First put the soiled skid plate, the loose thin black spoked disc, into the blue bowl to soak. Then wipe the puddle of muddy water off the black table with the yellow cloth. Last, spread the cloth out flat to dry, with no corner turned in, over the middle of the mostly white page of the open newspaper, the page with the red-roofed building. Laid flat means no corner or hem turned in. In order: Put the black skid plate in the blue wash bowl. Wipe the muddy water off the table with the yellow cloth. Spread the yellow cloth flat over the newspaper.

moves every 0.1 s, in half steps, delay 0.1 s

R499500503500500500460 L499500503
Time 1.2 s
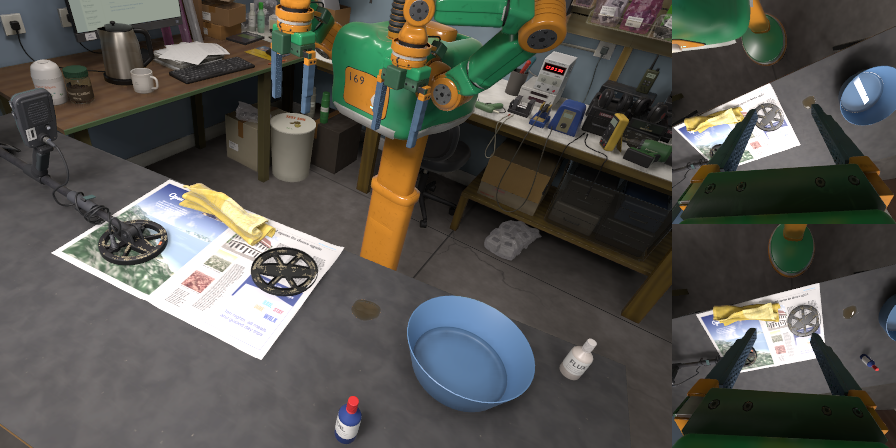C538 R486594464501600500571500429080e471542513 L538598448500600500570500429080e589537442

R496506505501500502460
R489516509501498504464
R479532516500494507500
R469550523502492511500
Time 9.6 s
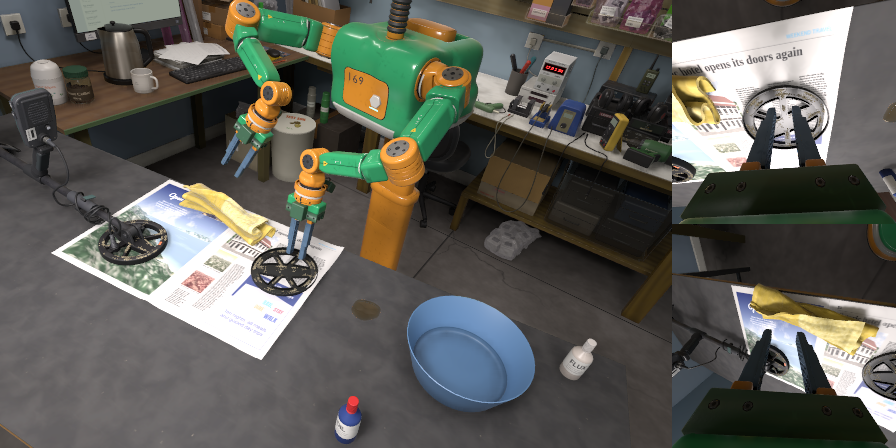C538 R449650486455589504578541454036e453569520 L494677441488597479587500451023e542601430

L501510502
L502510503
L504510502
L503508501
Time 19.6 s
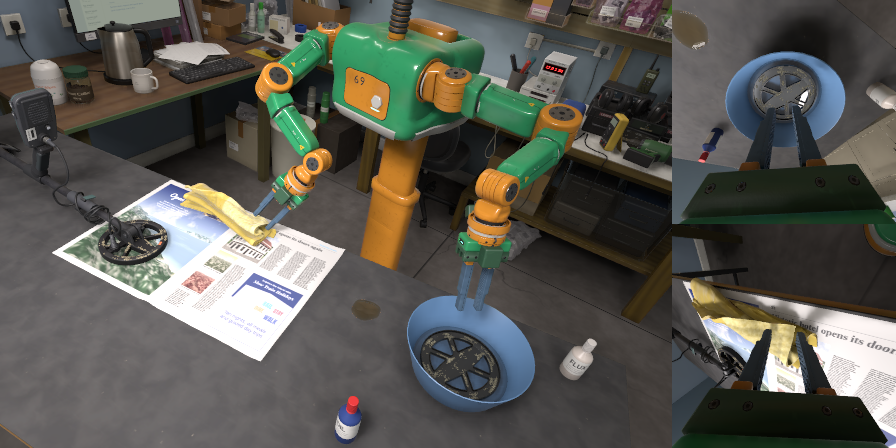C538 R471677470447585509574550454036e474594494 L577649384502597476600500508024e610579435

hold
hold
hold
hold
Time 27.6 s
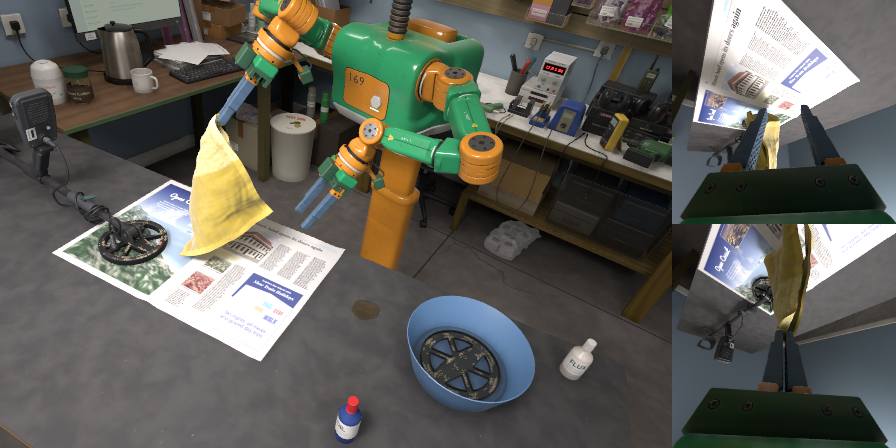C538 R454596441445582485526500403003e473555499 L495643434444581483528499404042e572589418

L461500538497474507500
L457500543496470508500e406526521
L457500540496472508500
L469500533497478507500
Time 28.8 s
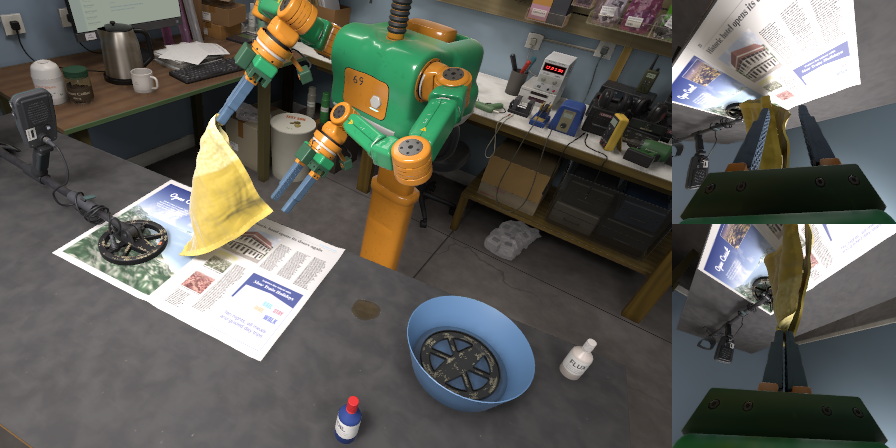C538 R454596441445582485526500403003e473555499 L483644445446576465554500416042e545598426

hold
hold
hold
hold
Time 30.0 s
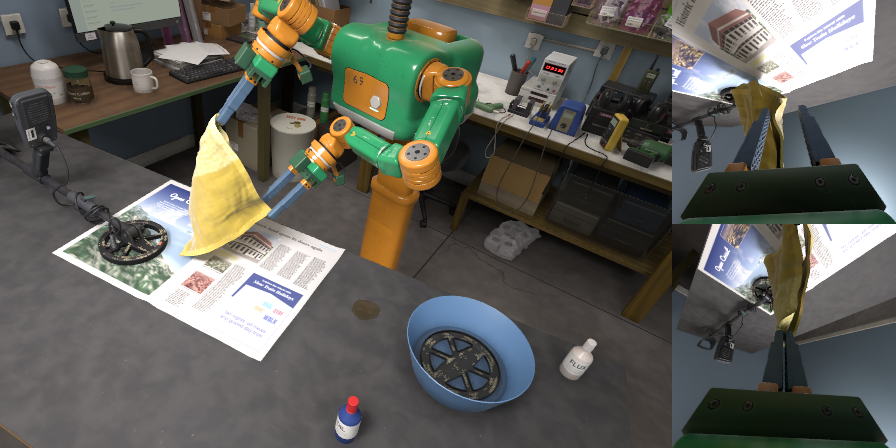C538 R454596441445582485526500403003e473555499 L475643438433563461550499414042e549599425

L495498496
L498498501499500503500
hold
hold
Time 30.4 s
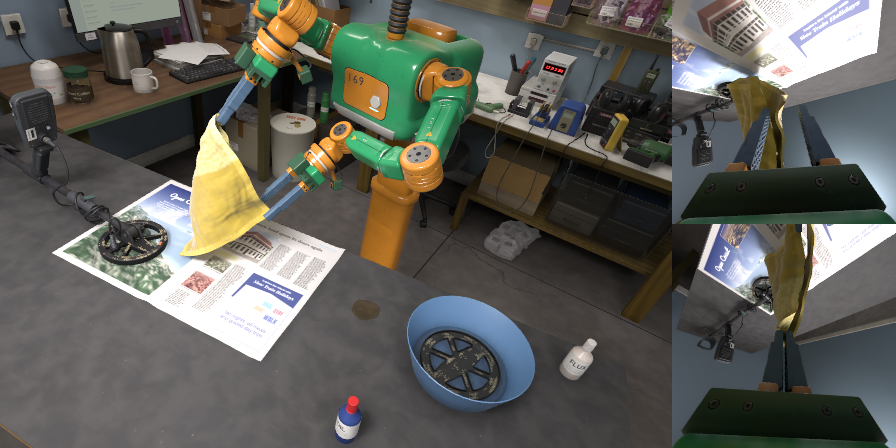C538 R454596441445582485526500403003e473555499 L474643437431560460550499413042e550600425

L502500503500500500460
L502500503500500500460
L501500502500500500460
L501500502500500500479
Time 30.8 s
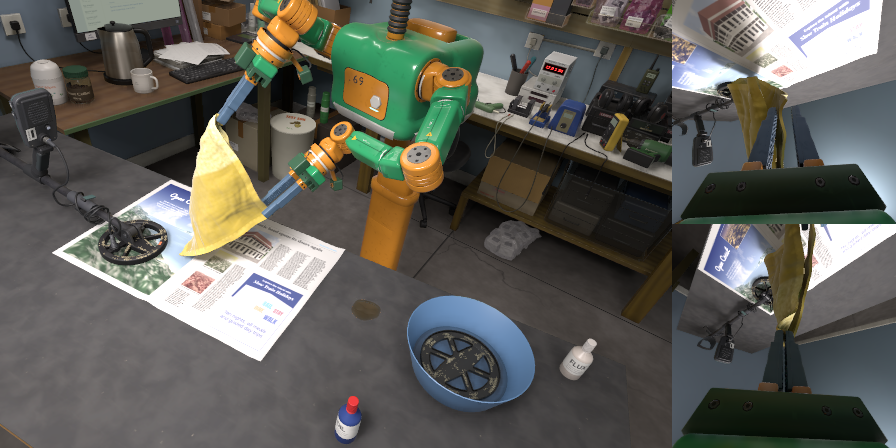C538 R454596441445582485526500403003e473555499 L474643437431560460550500413010e550600425

hold
hold
hold
hold
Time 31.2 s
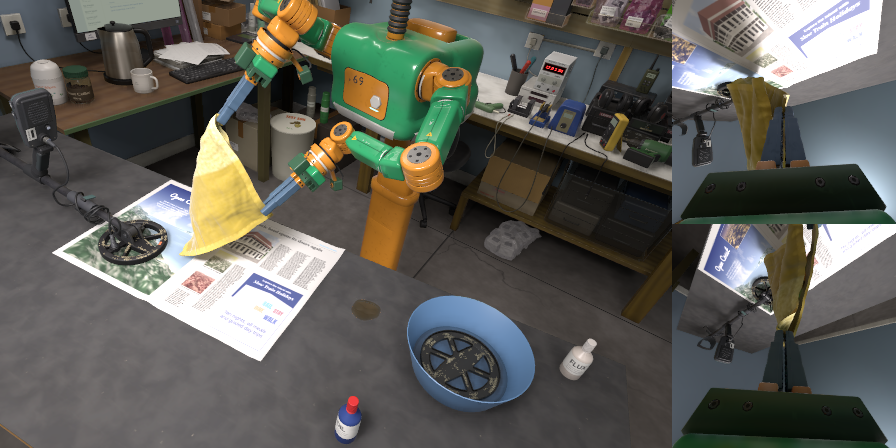C538 R454596441445582485526500403003e473555499 L474643437431560460550500413002e550600425

hold
hold
hold
hold
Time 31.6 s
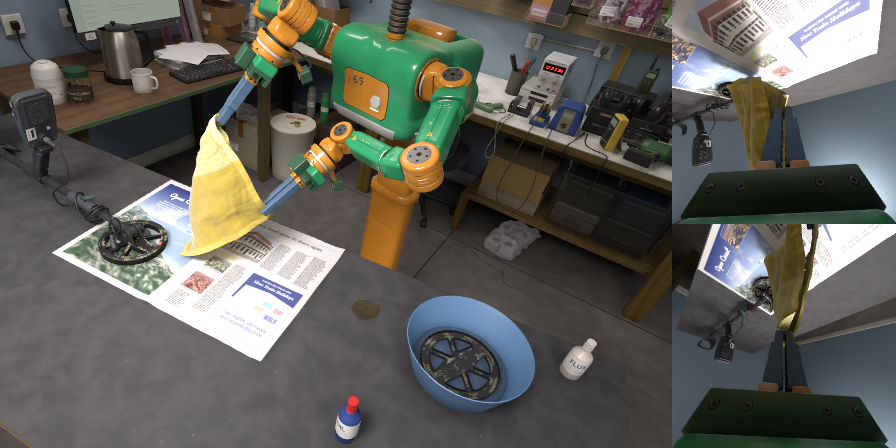C538 R454596441445582485526500403003e473555499 L474643437431560460550500413002e550600425

hold
R503500501501496502500 L503496498498502497500
R502500496502490503500 L510492493497504495500e503478491
R506502491506482508500 L517488486494504492500e510474486
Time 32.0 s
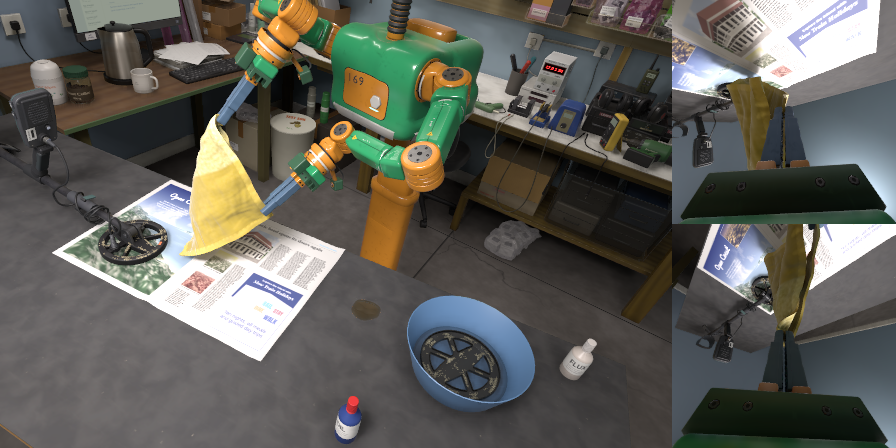C538 R454596441444582484528501404003e473555499 L474642436431561460549498413002e551599425

R508504487508474512500 L523484477491506487500
R509504482512462514500 L531478467489508483500
R511504476514454514500 L538472463487510480500
R513504472517450518500e501498502 L542468458485512477500
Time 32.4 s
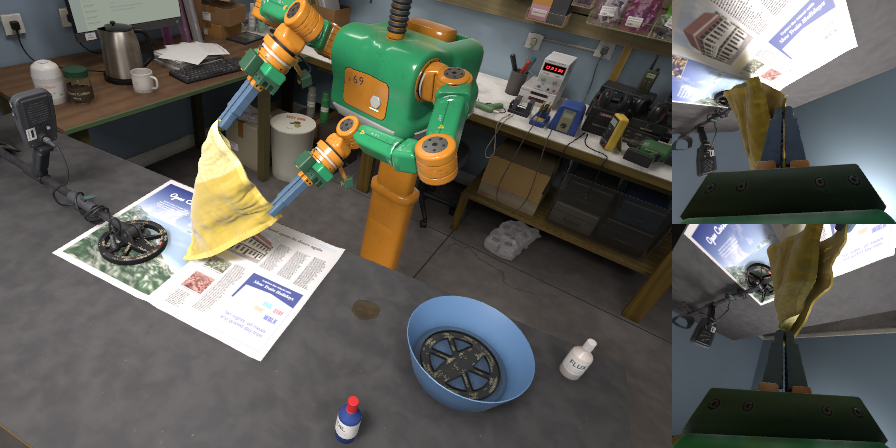C538 R456597437442578477549511414003e473555499 L480638430435565460543488411002e555593421

R514506471516448521500 L542468455483514475500
R514506471516446521500 L544468454483514475500
R514506471518446519500 L544466454483512475500
R516506473518446519500 L544466454481512474500
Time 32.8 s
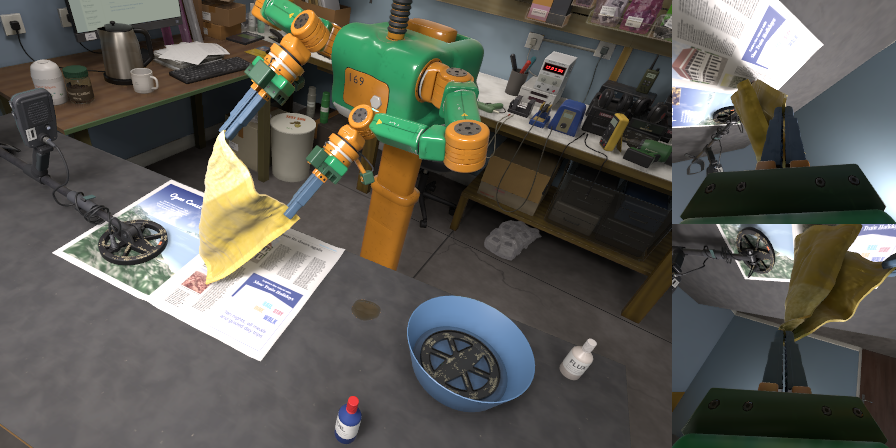C538 R458598431442573465572527437003e473555499 L488632422442570459532474409002e564583418

R516506473516446521500 L544466454481512474500
R514506474516446521500 L544466454482512473500
R516506473518448519500 L544464454483514475500e535466506
R517508472518448519500 L544464454483514475500
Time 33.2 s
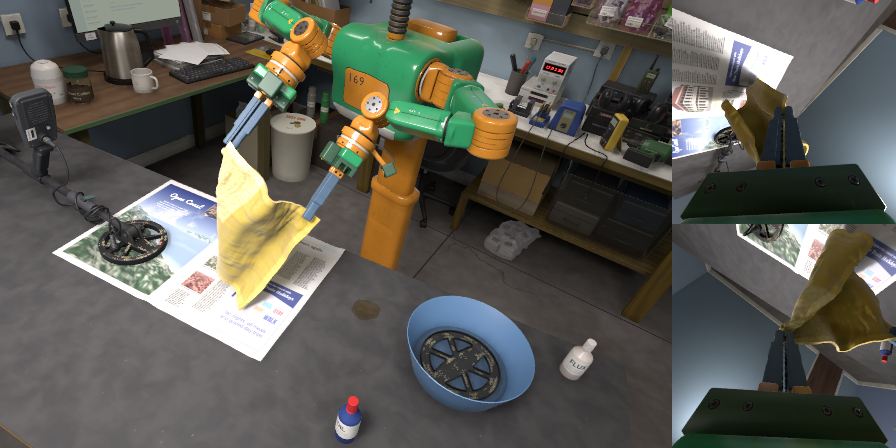C538 R462600423449570450585547479003e471557500 L499624410452576455514456411002e573576417

R518508473516446521500e496504501 L546466453482512473500
R517506475516446521500e496502501 L546466453482512473500
R517506475518446519500 L544464454483512475500
R518508476518446519500 L542464455482514476500
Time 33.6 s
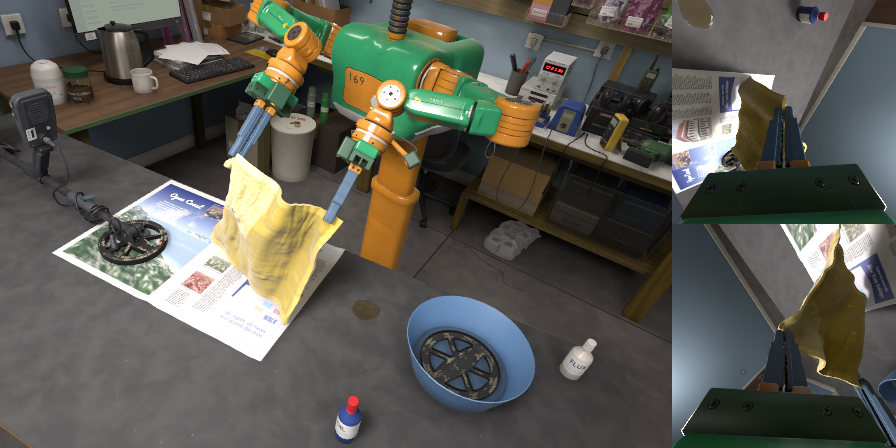C538 R465602417458570442580559514003e470558500 L507618401460578451498446416002e581571419

R519510475516446521500 L544466454481514474500
R518508476516448521500 L542466455483512475500
R517508479515452519500 L540466459485510477500
R513506484513458516500 L533472466485510481500
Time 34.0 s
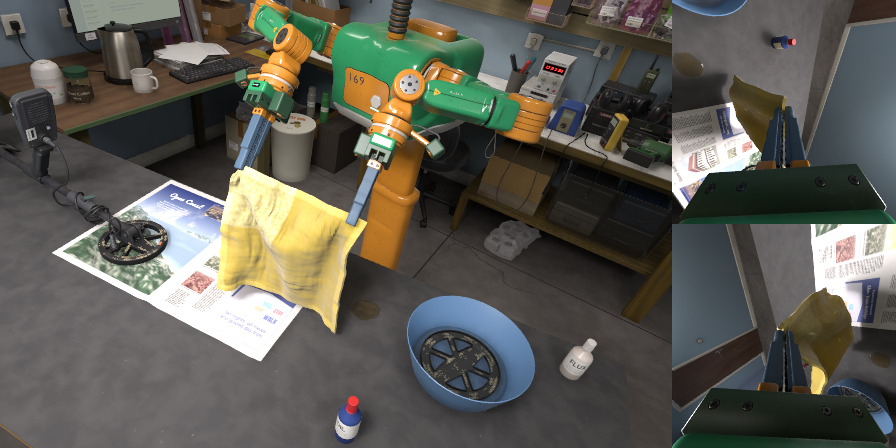C538 R470604411473573438554565553003e471560498 L518609389470578445478438425002e586569421

R511506491511466512500 L526478473487508484500
R508504494506476508500 L518484483492504488500
R506502498503486505500 L511488491496504493500
R504500502502492503500
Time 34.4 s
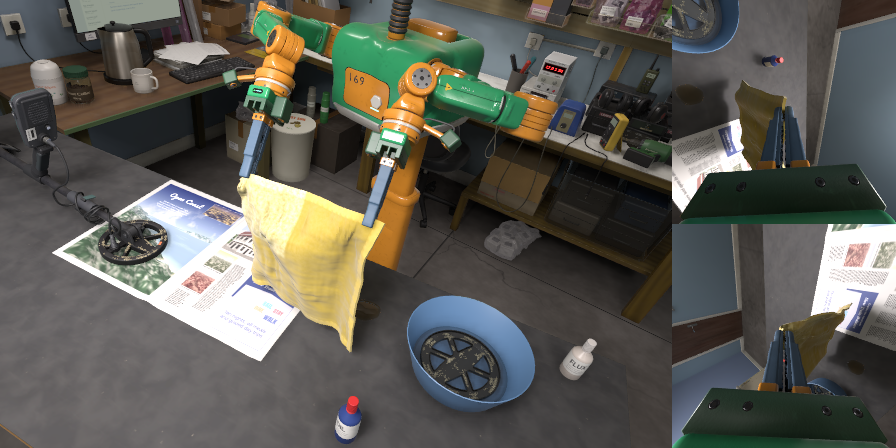C538 R472605407481576437536565567003e472563496 L523605384475577441467436430002e587569421

L501498502497500499500
R501500504
hold
hold
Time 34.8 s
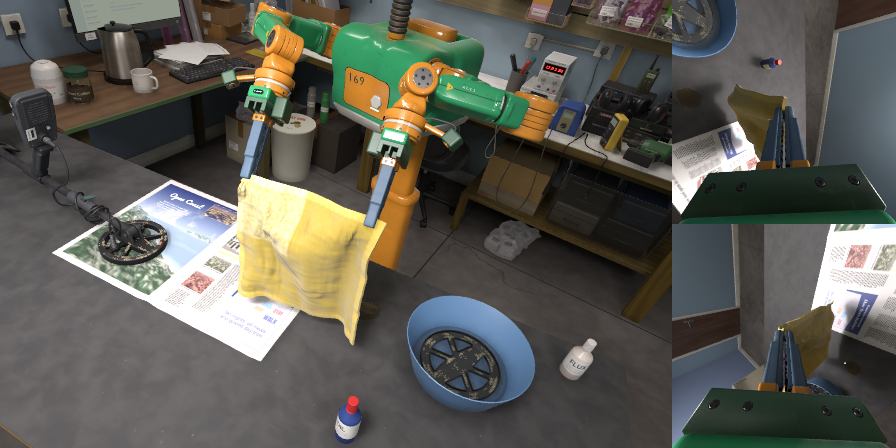C538 R472605407482576437534565569003e472563495 L523605383475576440467435431002e588569421

hold
hold
hold
hold
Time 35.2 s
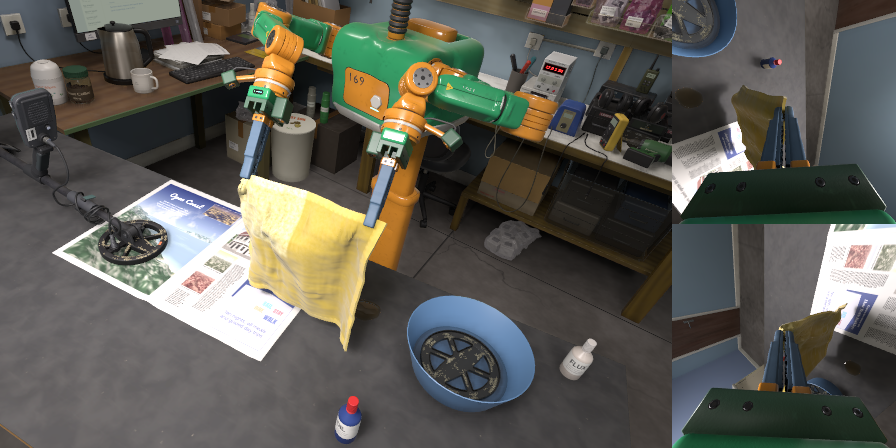C538 R472605407482576437534565569003e472563495 L523605383475576440467436431002e588569421

hold
hold
hold
hold
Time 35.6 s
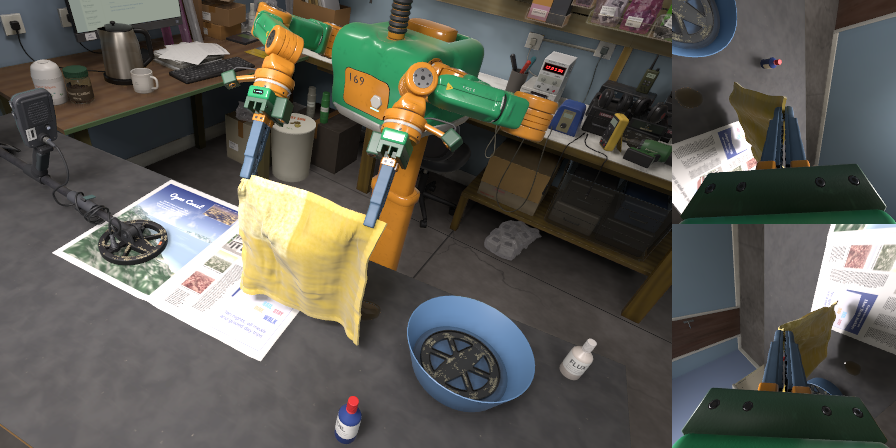C538 R472605407482576437534565569003e472563495 L523605383475576440467436431002e588569421

hold
hold
hold
hold
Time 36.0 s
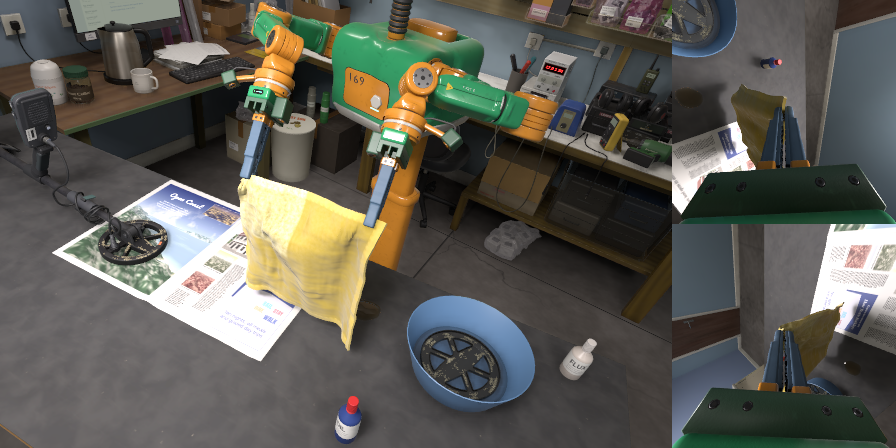C538 R472605407482576437534565569003e472563495 L523605383475576440467436431002e588569421

hold
hold
hold
hold
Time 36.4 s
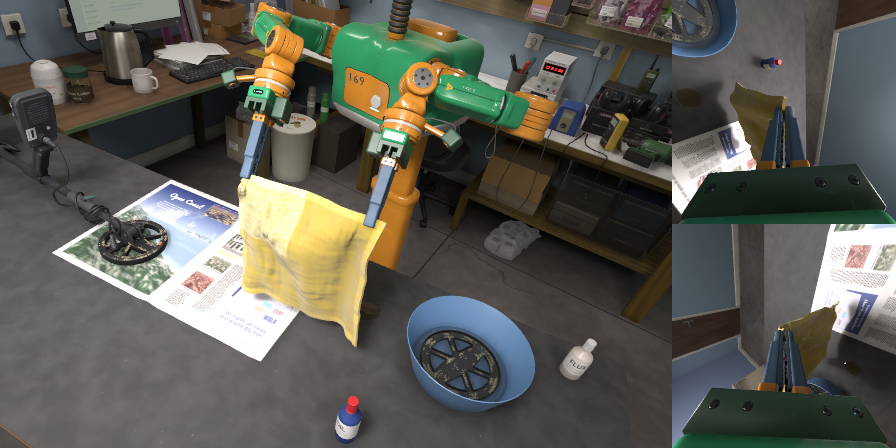C538 R472605407482576437534565569003e472563495 L523605383475576440467436431002e588569421

hold
hold
hold
hold
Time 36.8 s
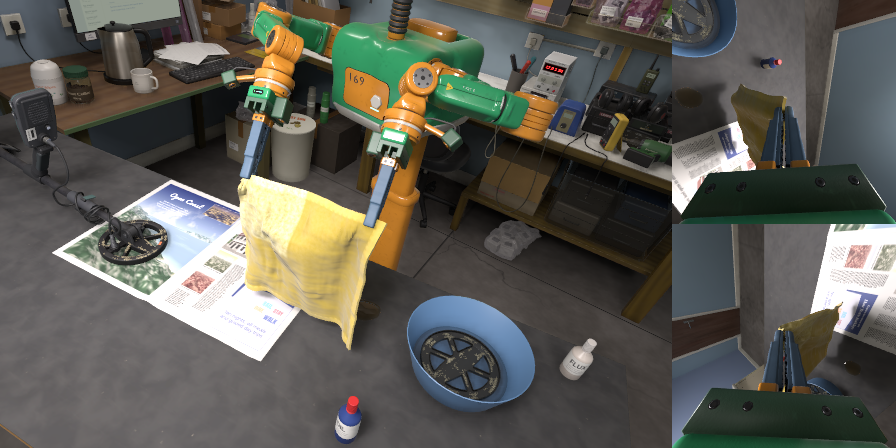C538 R472605407482576437534565569003e472563495 L523605383475576440467436431002e588569421

hold
hold
hold
hold
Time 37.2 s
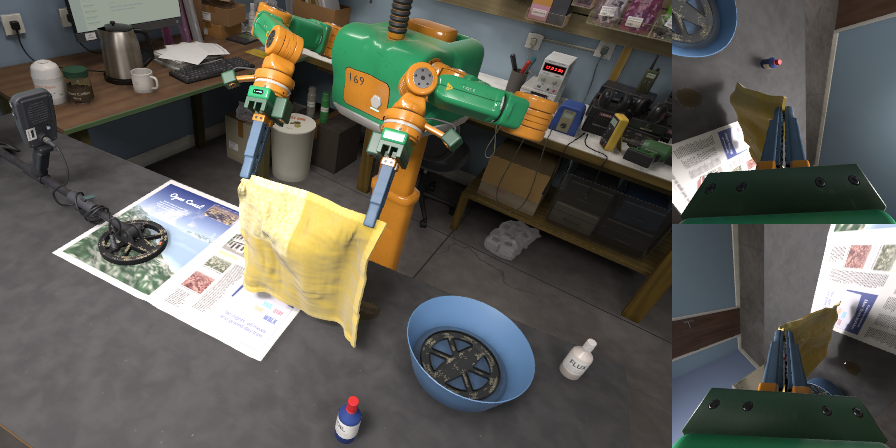C538 R472605407482576437534565569003e472563495 L523605383475576440467436431002e588569421

hold
hold
hold
hold
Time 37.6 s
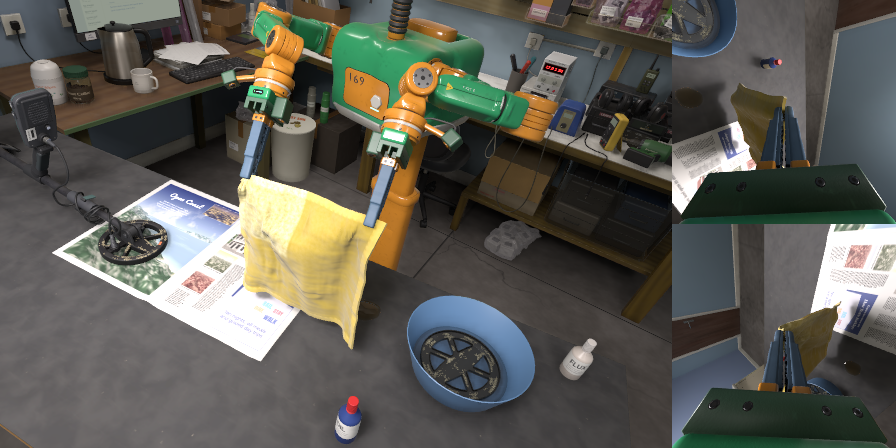C538 R472605407482576437534565569003e472563495 L523605383475576440467436431002e588569421

hold
hold
hold
hold
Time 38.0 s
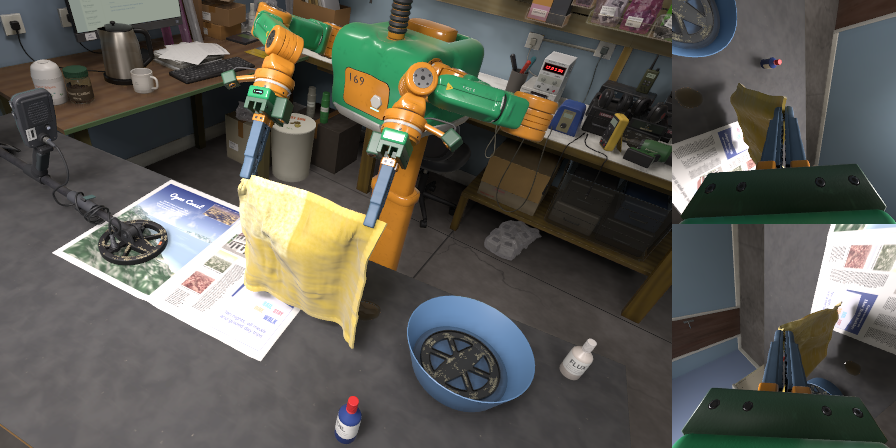C538 R472605407482576437534565569003e472563495 L523605383475576440467436431002e588569421

hold
hold
R505510504503500501500 L507508503503502498500
R511522502 L514522503507502496500
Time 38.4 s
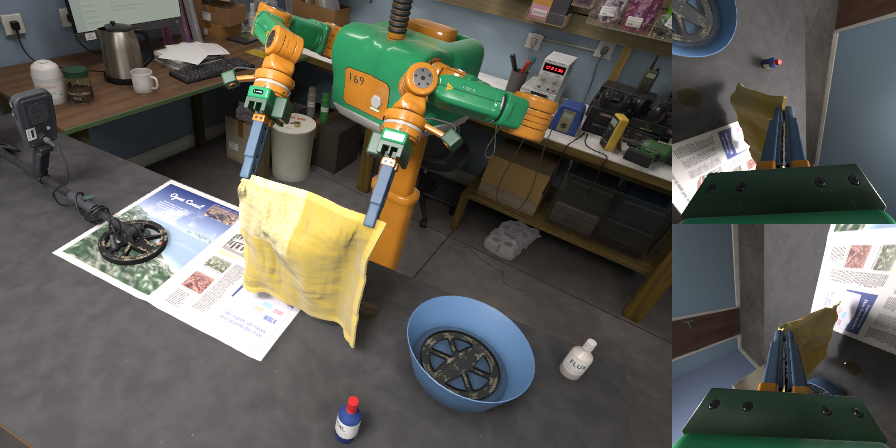C538 R472605407482576438534564569003e472563495 L523605383475577441467436431002e588569421

R521540503504500499500 L523540502512500492500
R529556504508500497500 L530556502519500489500
R537570512513498494500e515524483 L538570511524500489500
R540580524516498492500e512526485 L544578523524500489500
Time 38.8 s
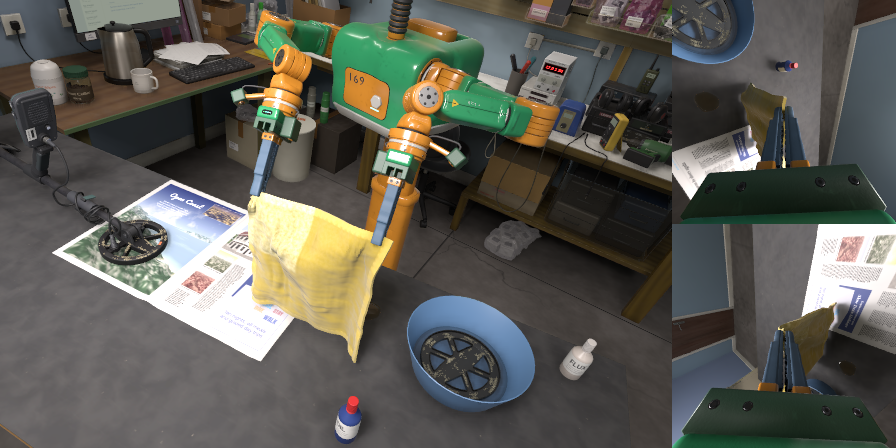C538 R477615407483579441535561572003e474566493 L528615383480584450463446424002e590571422

R543580539518500491500e504524492 L544578541521500488500
R543578553521500488500 L543576553519500489500
R542574563524500489500 L543574561518500491500
R541574566526500488500 L543574565518500491500
